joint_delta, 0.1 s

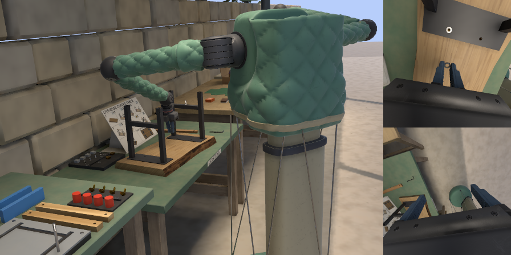R joints 105 83 -88 116 -82 104 -95, 600 -540 1291, 1 0 -100, -78 -63 0, 110. L joints 84 39 -114 97 79 -54 4, 775 160 840, 8 -12 -99, -85 -53 0, 14. Torso joints 799. Base. Camera -1318 1096 1491, 86 -44 -27, -47 -88 -6

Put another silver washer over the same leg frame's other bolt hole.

L486463498505474511554498 B500500500
